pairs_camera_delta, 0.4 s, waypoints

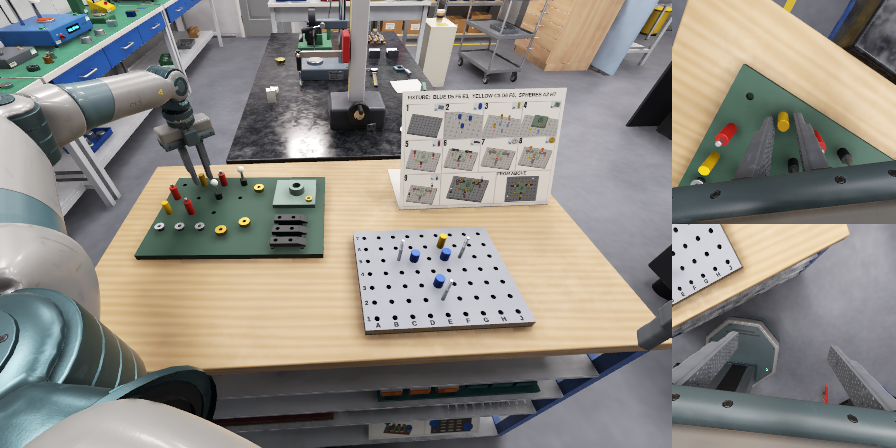R 429 157 337, 0 71 71, 86 36 -36, 128. L -383 -135 880, 0 70 71, 74 -47 47, 29. Base. Head 31 45. Camera 574, 0 -71 -71

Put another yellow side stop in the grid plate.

R: position x=+0 y=+0 z=+0 rotation rx=+0.1 ry=+0.0 rz=+0.0 | L: position x=-1 y=-10 z=-10 grip=-28 | base forward=+0 left=+0 turn_left=+0.0 | head pan=-0.2 tilt=+0.0
